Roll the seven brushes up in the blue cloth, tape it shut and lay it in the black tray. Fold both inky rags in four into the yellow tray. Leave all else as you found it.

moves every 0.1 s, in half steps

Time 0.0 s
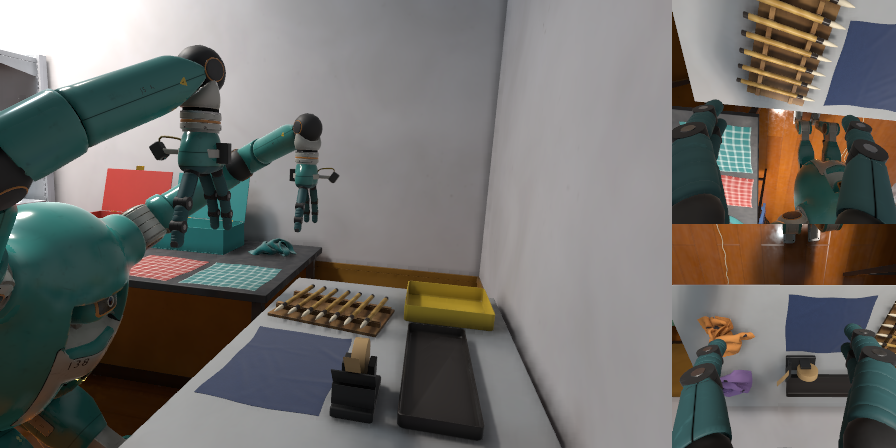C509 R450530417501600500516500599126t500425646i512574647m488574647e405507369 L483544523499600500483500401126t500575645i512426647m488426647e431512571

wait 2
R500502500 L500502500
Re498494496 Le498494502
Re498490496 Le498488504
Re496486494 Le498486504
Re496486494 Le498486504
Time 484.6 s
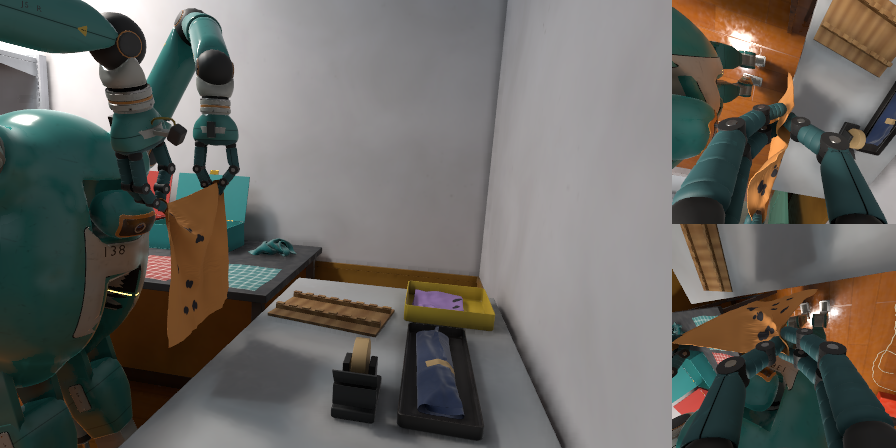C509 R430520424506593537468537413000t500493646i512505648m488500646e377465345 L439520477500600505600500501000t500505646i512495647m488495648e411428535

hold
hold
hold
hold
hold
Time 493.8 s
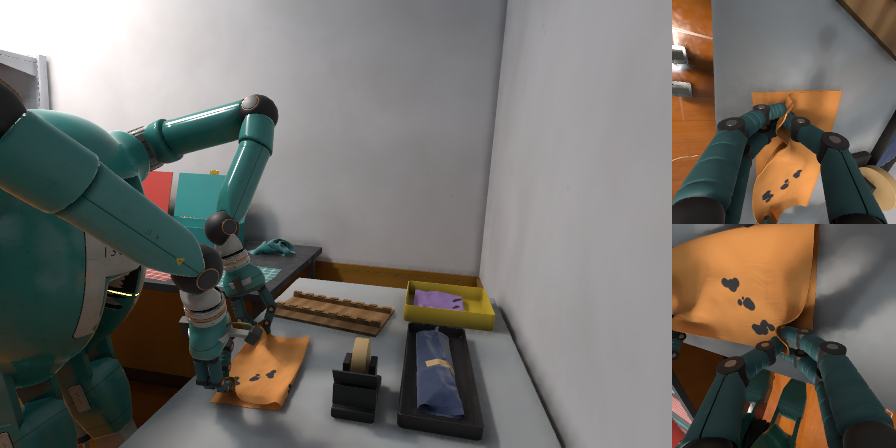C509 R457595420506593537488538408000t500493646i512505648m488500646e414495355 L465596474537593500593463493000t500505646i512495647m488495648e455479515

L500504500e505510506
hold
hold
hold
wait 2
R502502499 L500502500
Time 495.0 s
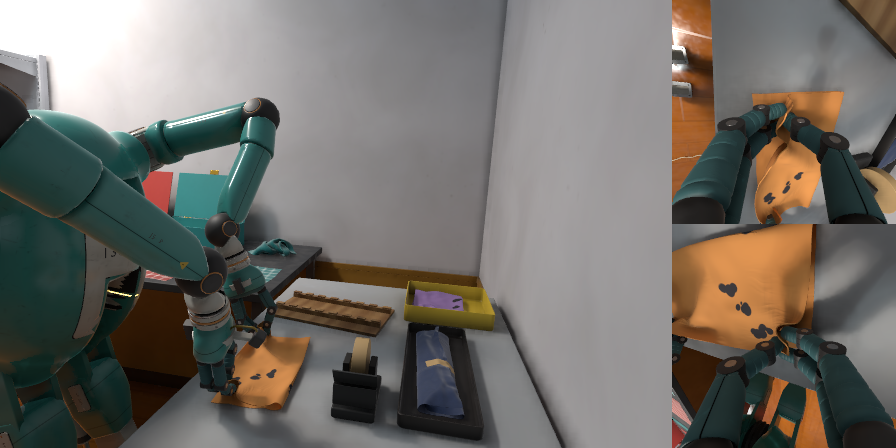C509 R459596420506593537488538408000t500493646i512505648m488500646e415496355 L465597474537593500593463493000t500505646i512495647m488495648e456481516

R504500498
hold
hold
R502500499
hold
R500500500i500485493m500493496 Li500511495
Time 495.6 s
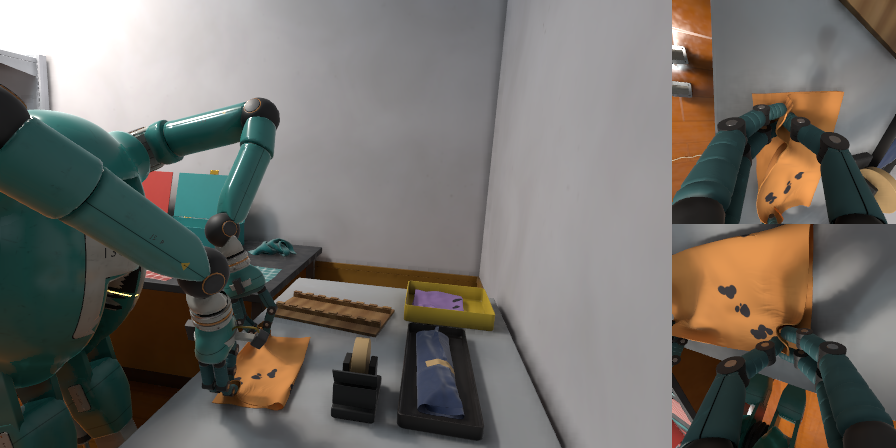C509 R460596419506593537488538408000t500493646i512505648m488500646e415496355 L465597474537593500593463493000t500505646i512495647m488495648e456481516

Rt500509495i500493495m500500498 Lt500492495i500504497m500506496
Rt500494498i500507498m500513500 Lt500507498i500492499m500492498
Rt500484499i500517498m500521501 Lt500518500i500484500m500483499
Rt500482500i500518499m500522502 Lt500520500i500482500m500482499
Rm500514501 Lt500514501i500488501
Rt500495500i500506500m500506500 Lm500494500
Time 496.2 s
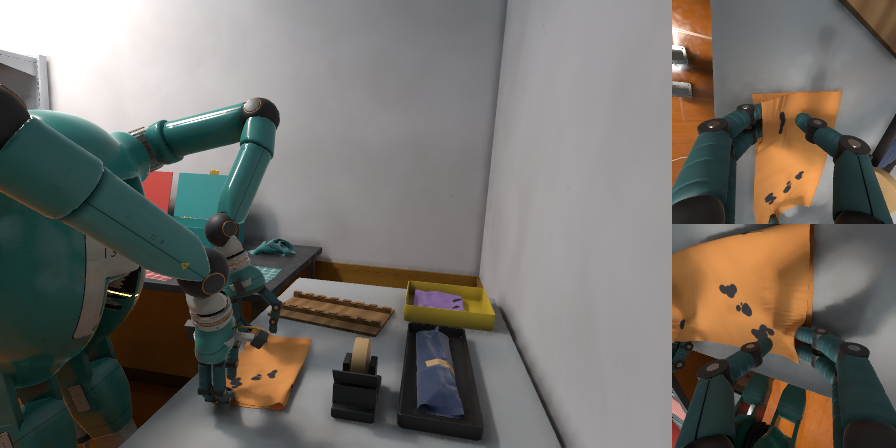C509 R460596419506593537488538408027t500477645i512521646m488522647e415496355 L465597474537593500593463493027t500523645i512478646m488479646e456481516

Rm500501500 Lt500501500
hold
R500498500
L500498500
R500496500
L500496500
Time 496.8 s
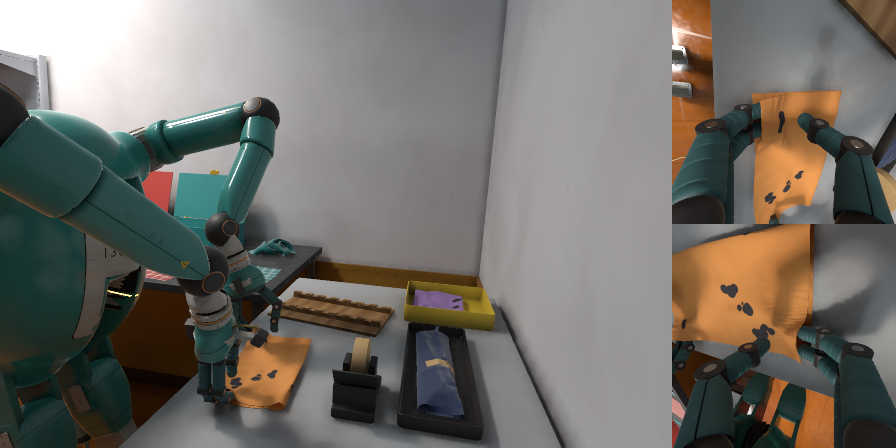C509 R460595419506593537488538408030t500476645i512523646m488523647e415496355 L465596474537593500593463493030t500524645i512477647m488477646e455481516

R500498500
R500498500 L500496500
R500494500 L498496501
R499492498 L498492501
R499488498 L498488501
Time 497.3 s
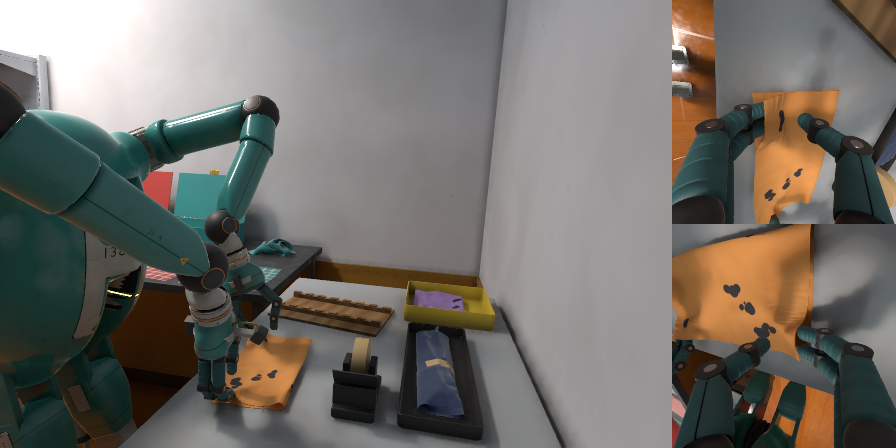C509 R460594419506593537488537408030t500476645i512523646m488523647e414495354 L465595475537593500593463493030t500524645i512477647m488477646e455479516

R500484496 L500484500
R499480494500498500500 L499480498
R497476490499496498500 L498476496501496502500
R497468486499494498500 L504474494498492505500
R498464479498492496500 L511472490498486510500e489474505
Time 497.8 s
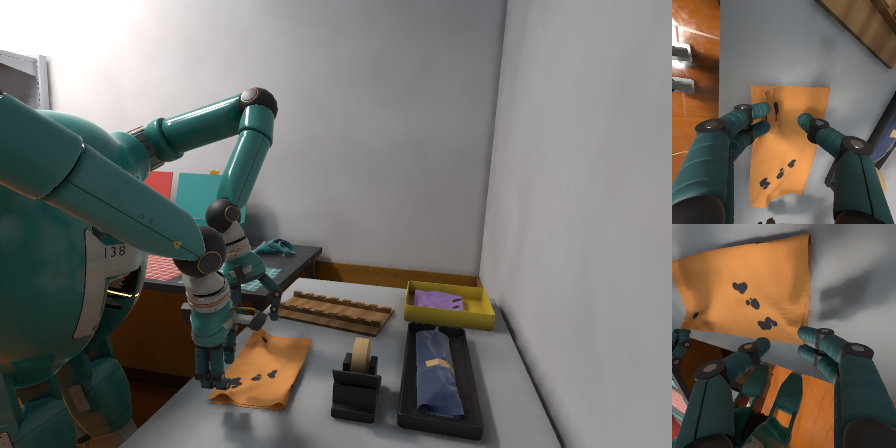C509 R459587416506593537491537408030t500476645i512523646m488523647e411492352 L465589474535594501594465497030t500524645i512477647m488477646e454475518

R497460472496490497500 L513468487497482513500e488474504
R495458467496486496500 L516466483496480513500e492480506
R493460468496486496500 L514470484496480515500
R495460473497488495500 L514470484496482513500
R498470479498490496500 L511478490498486510500
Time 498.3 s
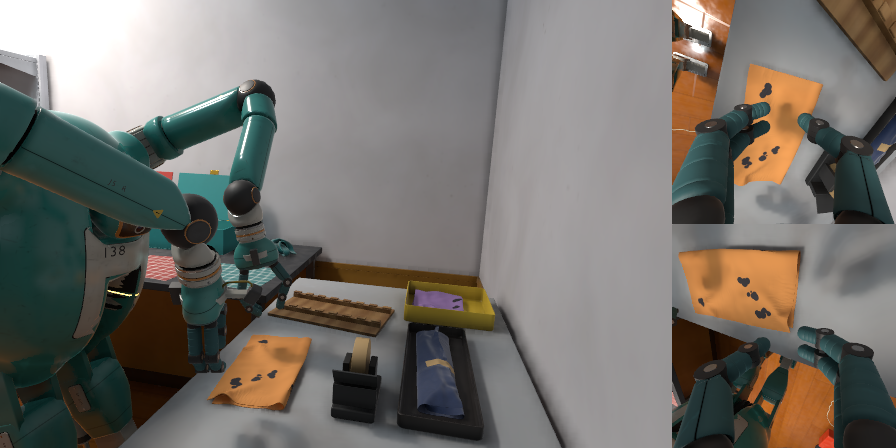C509 R458576408506594534503534406030t500476645i512523646m488523647e403487348 L468580469523597503596477515030t500524645i512477647m488477646e452470520

R497482486 L506488495499490507500
R499492494498498501500 L503494496
hold
hold
hold
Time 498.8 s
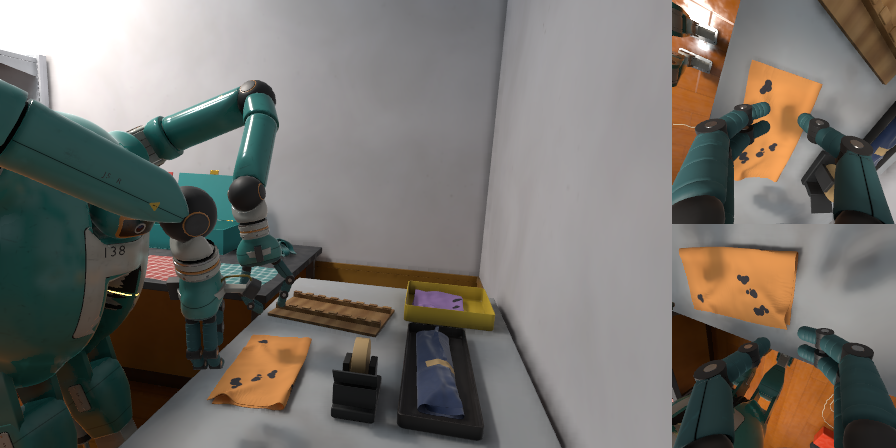C509 R458575407505594533505533406030t500476645i512523646m488523647e401486347 L469579469520598504596479518030t500524645i512477647m488477646e452470521

R497496495500498500500t500491500i500509500m500509500 L501502497500494500500t500506500i500494500m500494500
R495492489499496498500t500482500i500518500m500517500 L501504493498488501500
R488488481498492496500t500482500i500519500m500519500e480488492 L502508486497480504500
R484484477496488497500i500513500m500513500 L503510483497474504500
R481480471496488497500t500494500 L503512479496468504500
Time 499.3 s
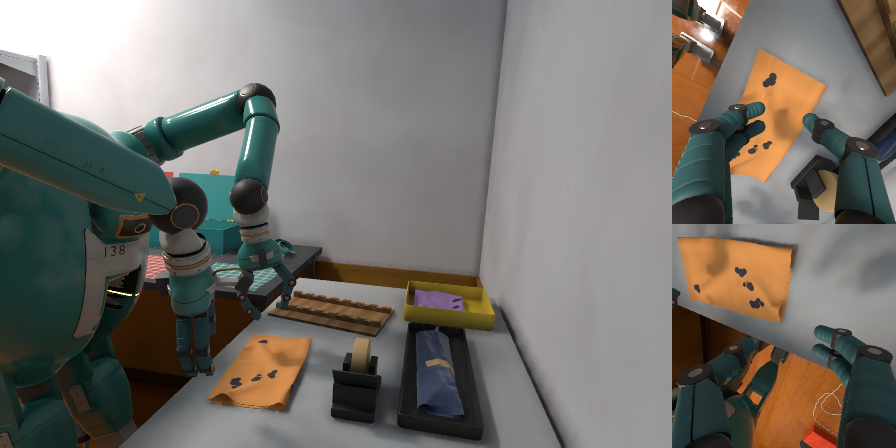C509 R455572403505595532512531406067t500458645i512542646m488541647e397484345 L469581466518598505592482534041t500530646i512471647m488471647e453472518

R480480470496488497500 L502514477496464504500
R479478468495486498500 L502514477496464504500
R479478468495486498500 L503514476496464504500
R479478468496486497500 L503514476494464505500
R479478468496486497500 L502514477493464504500
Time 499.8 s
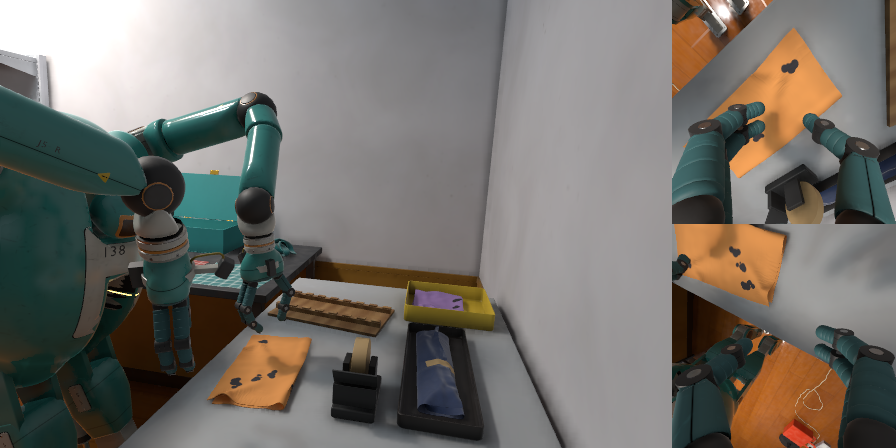C509 R449566394504596529524527407070t500456645i512543646m488543647e388482342 L470585459511599505576488564042t500530646i512471647m488471647e454478513

R479478468496486496500 L503512479495464503500
R479478468494488496500 L502514477496466504500
R479480468495488498500 L502514477496466504500
R480480470496486497500 L502514477496464504500
R478478471496486497500 L504514478496464504500
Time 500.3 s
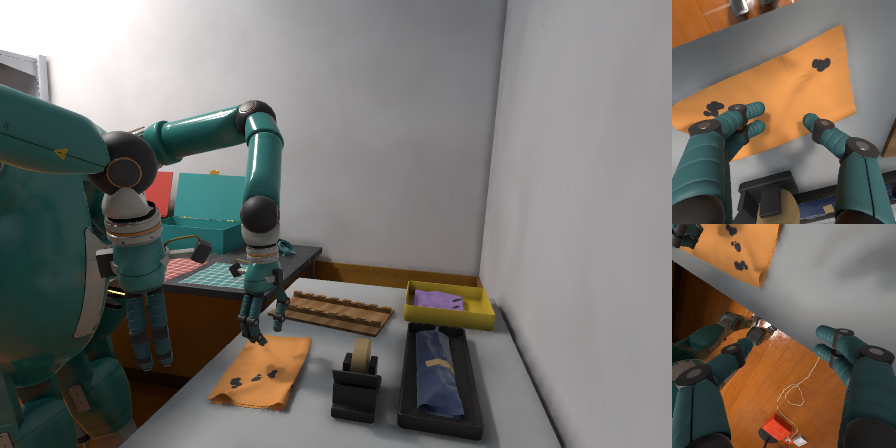C509 R444560385504597525537522410070t500456645i512543646m488543647e378481339 L470588453506600505551493586042t500530646i512471647m488471647e454483509

R478478469495486498500 L503514479496464504500
R479478468495486498500 L503512479496464504500
R480478470496488497500 L502512477495466503500
R480480470496488497500 L503514479495466503500
R482482473496488497500 L502512481496470504500
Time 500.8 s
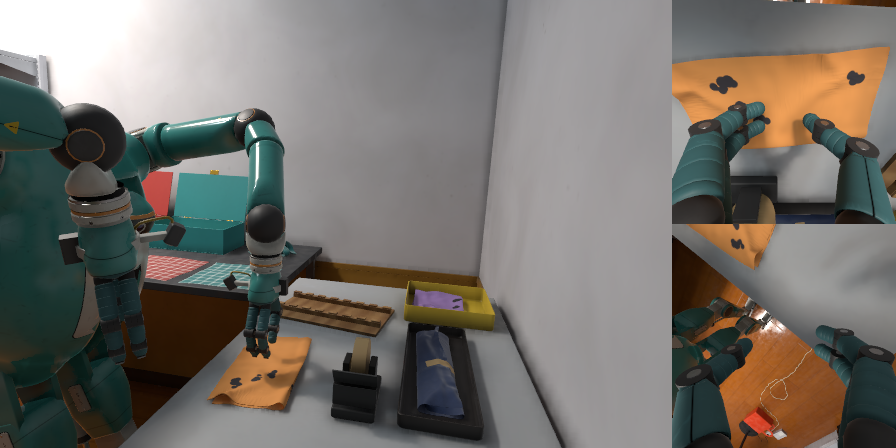C509 R438554377503598522548517414070t500456645i512543646m488543647e369480337 L471592447501600502521498598042t500530646i512471647m488471647e454488505

R487486479497492499500 L502510486496478504500
R491490487497494499500 L502506490496486502500
L502502495498492501500
hold
hold
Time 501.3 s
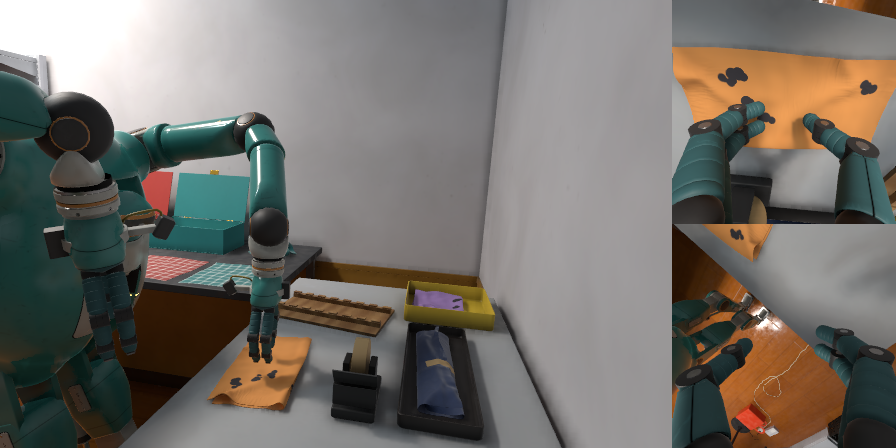C509 R436553374503598520551516416070t500456645i512543646m488543647e365480337 L471593445500600500511500599042t500530646i512471647m488471647e454490503

L500504500
L500506500
L500512500
L502514499
L502514499
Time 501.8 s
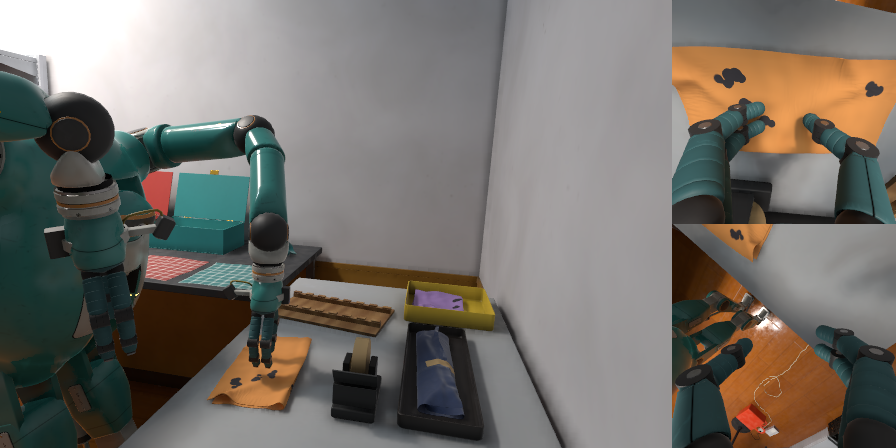C509 R436553374503598520551516416070t500456645i512543646m488543647e365480337 L471596444500600500511500599042t500530646i512471647m488471647e455492503

L502514499
L500512500
L500510500
L500506500
L500504500
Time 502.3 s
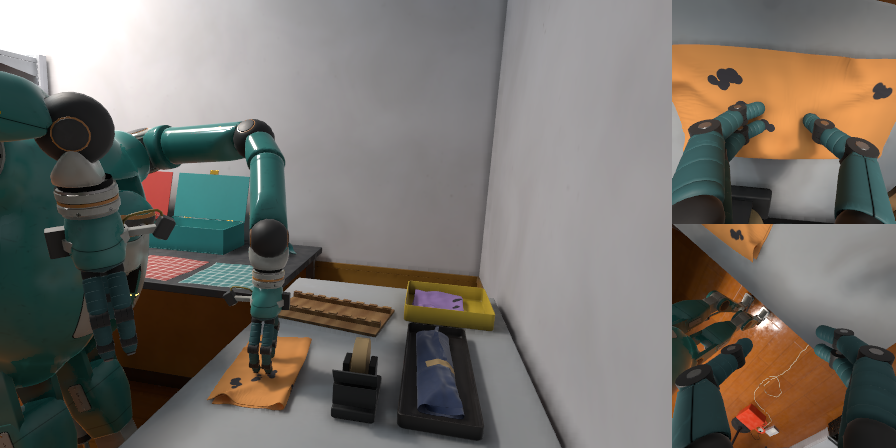C509 R436553374503598520551516416070t500456645i512543646m488543647e365480337 L471598444500600500511500599042t500530646i512471647m488471647e455494502

hold
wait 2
L500502500
L500504500
L500506500
L500508500
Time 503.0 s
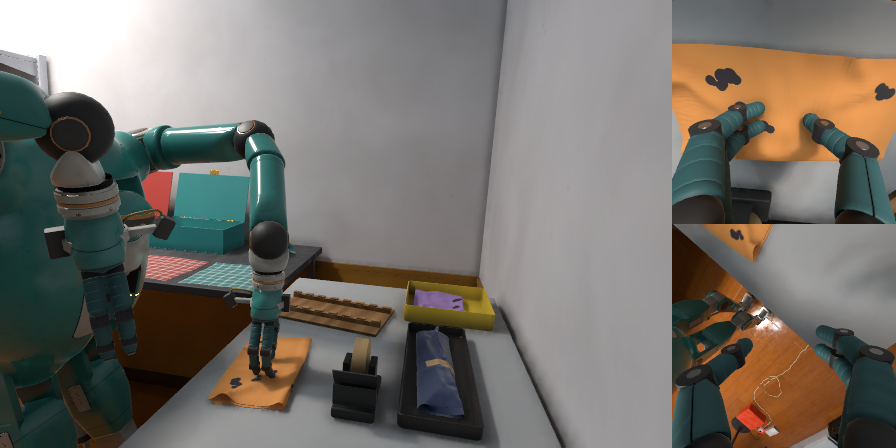C509 R436553374503598520551516416070t500456645i512543646m488543647e365480337 L471599444500600500511500599042t500530646i512471647m488471646e455495502

L500508500
L500508500
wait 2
Lt500495500i500505500m500504500
hold
Lm500504500
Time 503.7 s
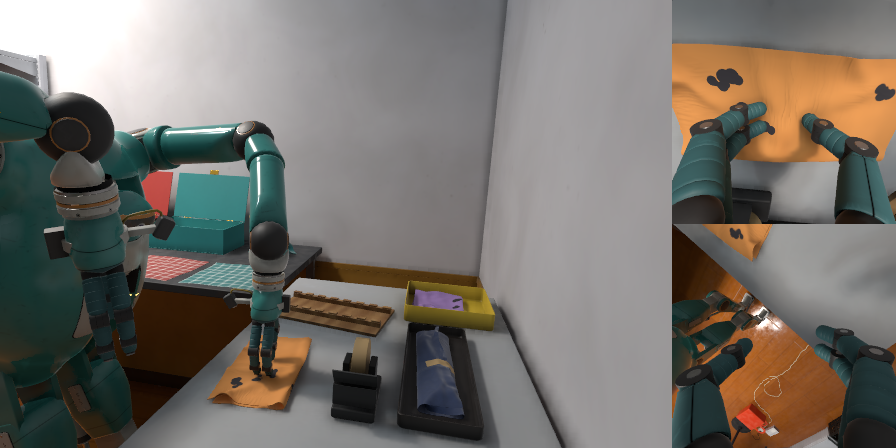C509 R436553374503598520551516416070t500456645i512543646m488543647e366480337 L471599444500600500511500599037t500528645i512474646m488474646e455495502

L498506501t500495500i500504500m500504500
Li500504500m500504500
Lt500496500i500504500m500504500
L498504501500500500500t500496500i500504500m500504500
Lt500496500i500504500m500504500
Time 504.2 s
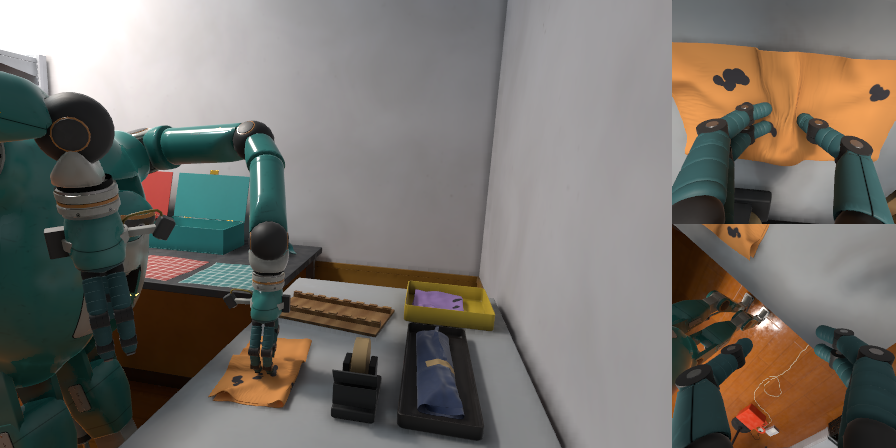C509 R436553374503598520551516416070t500456645i512543646m488543647e366480337 L471599444500600500511500599026t500522645i512479646m488479646e455495502

L498506501t500496500i500504500m500504500
Lt500496500i500504500m500504500
Lt500496501i500504501m500504501
Lt500496501i500504501m500504501
Lt500496500i500504500m500504500
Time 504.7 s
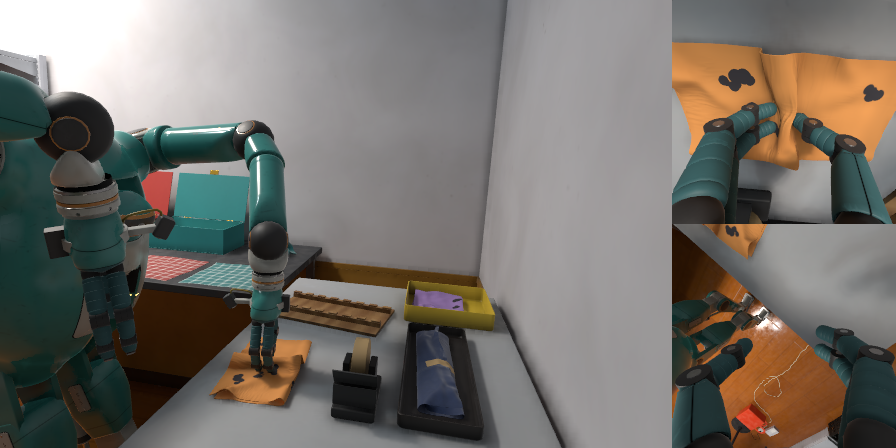C509 R436553374503598520551516416070t500456645i512543646m488543647e365480337 L471599444500600500511500599015t500517646i512485647m488484647e455495502

L498508501t500495500i500505500m500505500
Lt500495500i500505500m500505500
Lt500496500i500505500m500505500
L498506501t500496500i500505500m500505500
Lt500496500i500505500m500505500
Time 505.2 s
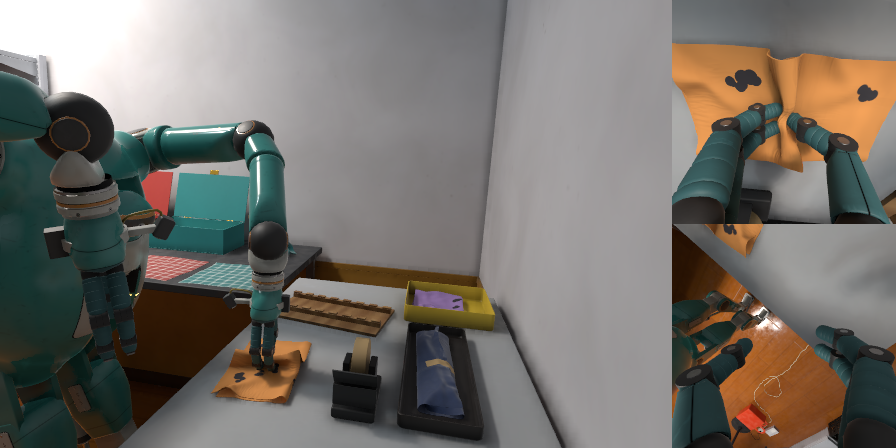C509 R436553374503598520551516416070t500456645i512543646m488543647e365480337 L471599444500600500511500599003t500511645i512491647m488490647e455495502

Lt500496500i500505500m500505500
Lt500500499i500506500m500506500
Lt500500499i500501499m500506499
L499508503m500507499
L499506503t500495498i500504498m500504498
Lt500489496i500509497m500507496
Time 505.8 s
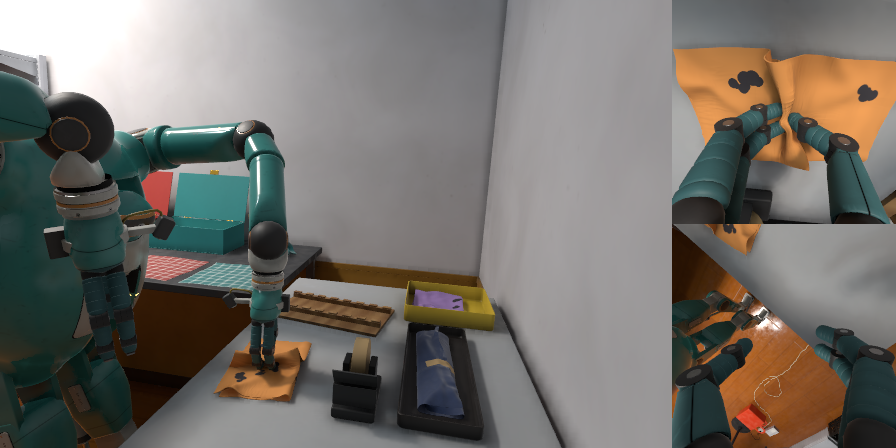C509 R436553374503598520551516416070t500456645i512543646m488543647e365480337 L471599444500600499511501599001t500512646i512492647m488495647e455495502

Lt500483493i500514495m500511494
L499506503t500483492i500514494m500513494
hold
hold
L500508500
hold
hold
L498506501
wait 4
L498508501
hold
hold
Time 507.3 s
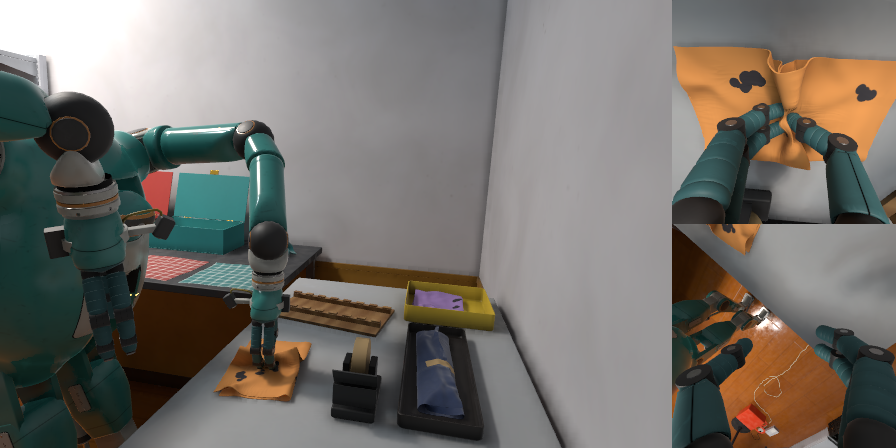C509 R436553374503598520551516416070t500456645i512543646m488543647e365480337 L471599444500600500511500599000t500510645i512495646m488495647e455495502

hold
L498504501
L498502501
L500498500
L500492500
L500484500
L500478500
L500472500
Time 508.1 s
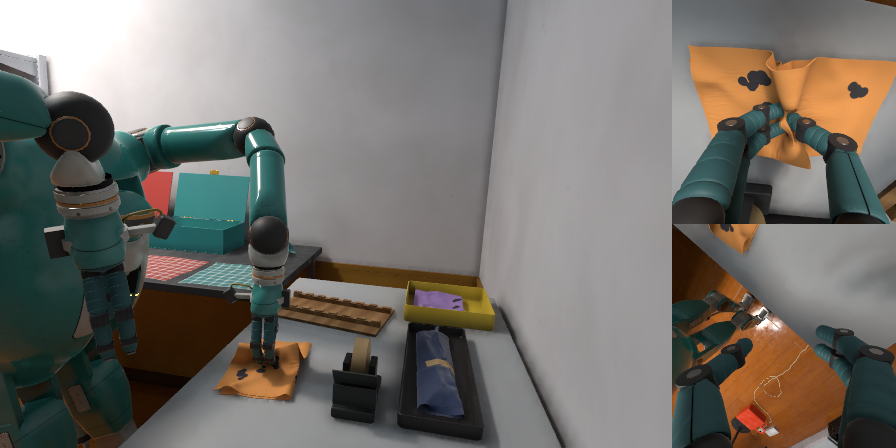C509 R436552374503598520551516416070t500456645i512543646m488543647e365480337 L471596444500600500511500599000t500510645i512495646m488495647e455492503

L498466501
L500460500
L500458500
L500454500
L500450500
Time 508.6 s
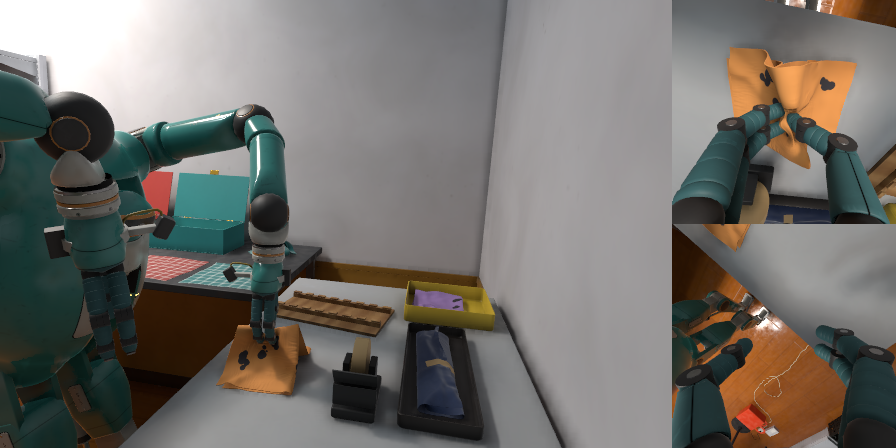C509 R436553374503598520551516416070t500456645i512543646m488543647e365480337 L471585444500600500511500599000t500510645i512495646m488495647e454485505

L501448502
L501450502
L501450502
L502452504
L502452508503502501500
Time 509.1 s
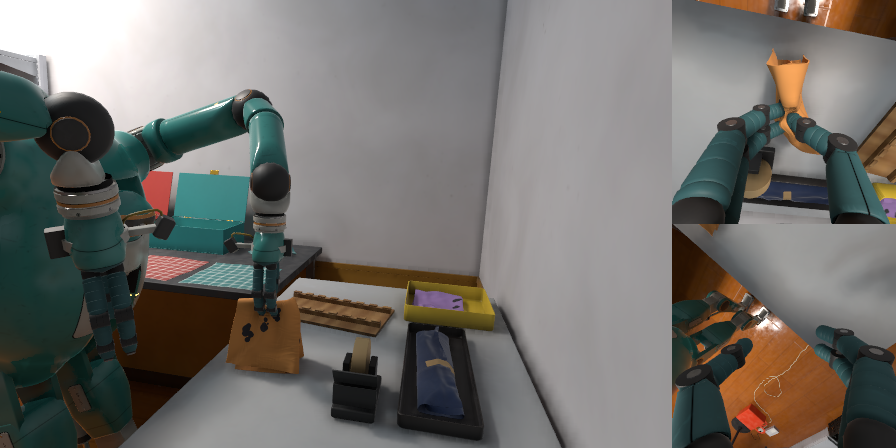C509 R436553374503598520551516416070t500456645i512543646m488543647e365480337 L471571445500600500511500599000t500510645i512495646m488495647e452477508

L505454513
L506456517500504500500
L508458521
L510460524500504500500
L510462524
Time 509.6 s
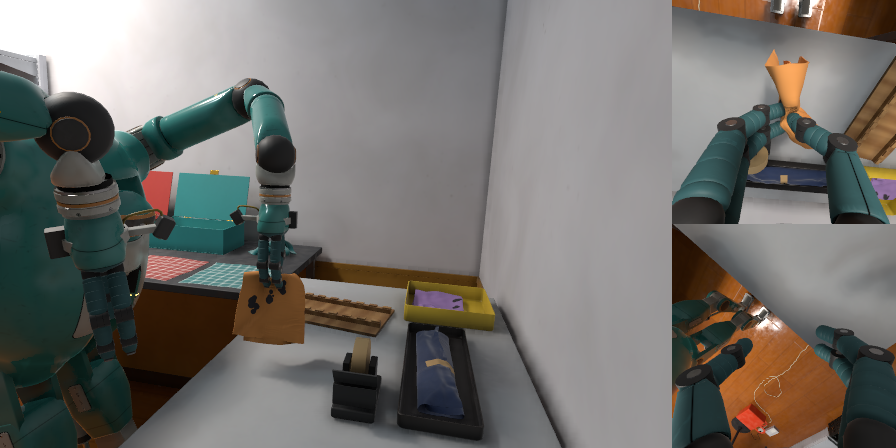C509 R436553374503598520551516416070t500456645i512543646m488543647e365480337 L473559450500600500514500599000t500510645i512495646m488495647e451470515

L506468521500504500500
L506474517
L506482512
L503490510
hold
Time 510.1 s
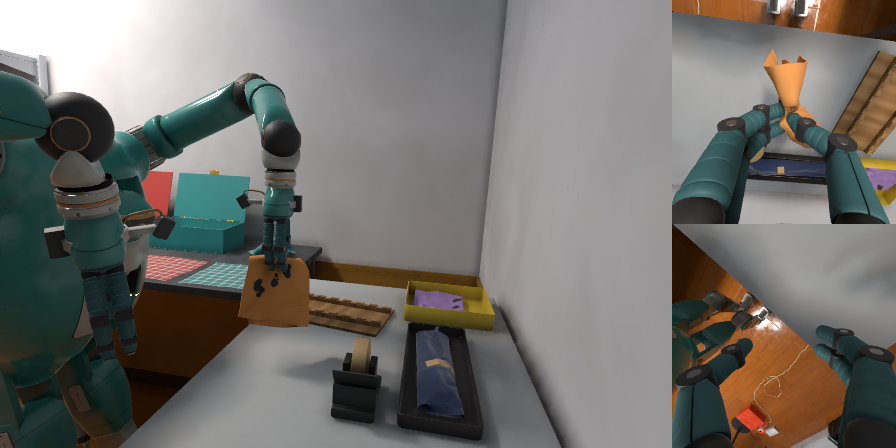C509 R436553374503598520551516416070t500456645i512543646m488543647e365480337 L475553454500600500516500599000t500510645i512495646m488495647e450467520

L501498502
hold
hold
hold
hold
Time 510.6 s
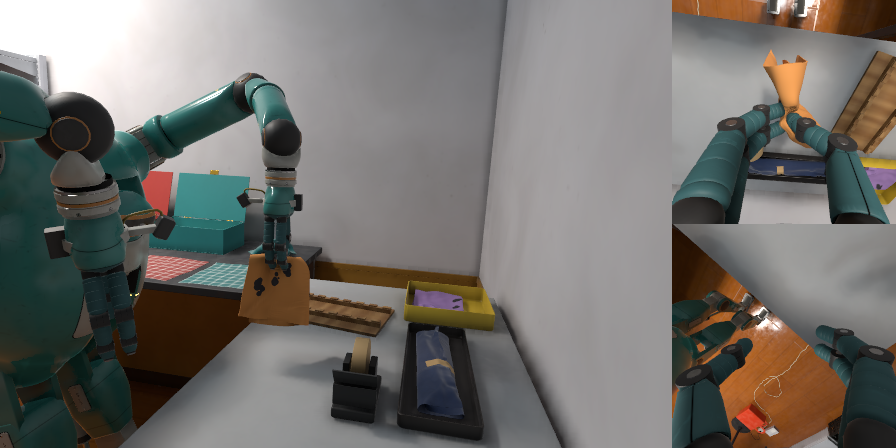C509 R436553374503598520551516416070t500456645i512543646m488543647e365480337 L475553454500600500516500599000t500510645i512495646m488495647e450466520

hold
hold
hold
hold
hold
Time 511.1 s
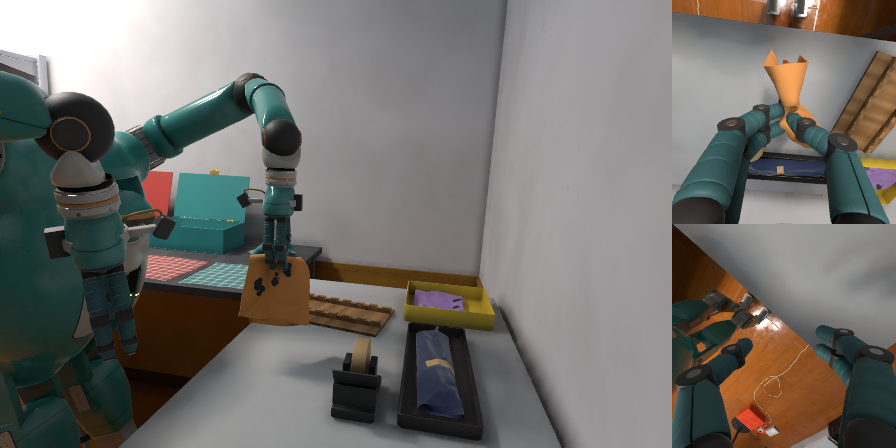C509 R436553374503598520551516416070t500456645i512543646m488543647e365480337 L475553454500600500516500599000t500510645i512495646m488495647e450466520

hold
hold
L500500500500502500500 B501500500
B508502500
B520506500
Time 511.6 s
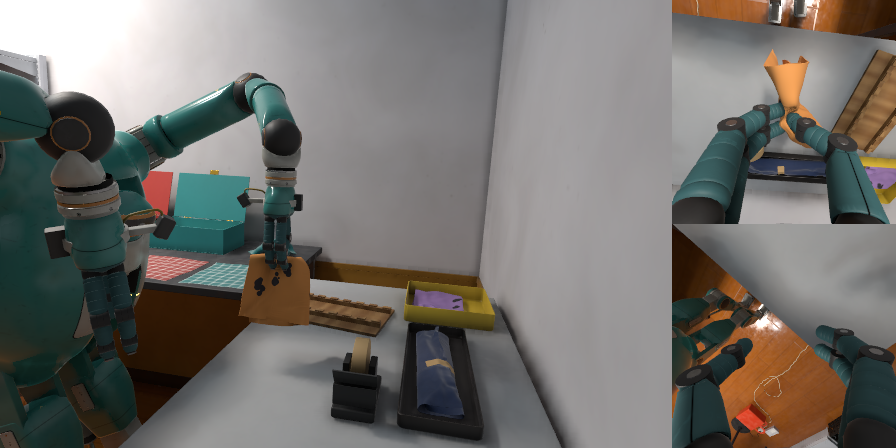C509 R437552374504598520551516416070t500456645i512543646m488543647e367480337 L475553454500600500517500599000t500510645i512495646m488495647e451467520

B534510500
L510506502 B546513500
B554516500
B557517500
B557516500
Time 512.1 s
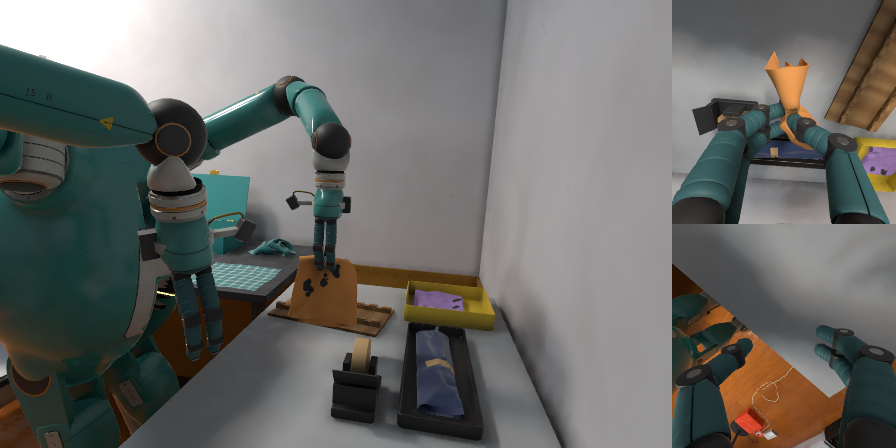C509 R463553377503598520551516416070t500456645i512543646m488543647e392480340 L501553457500600500517500599000t500510645i512495646m488495647e477467523

B552514500
R499500498 B544512500
B533510500
B519506500
hold
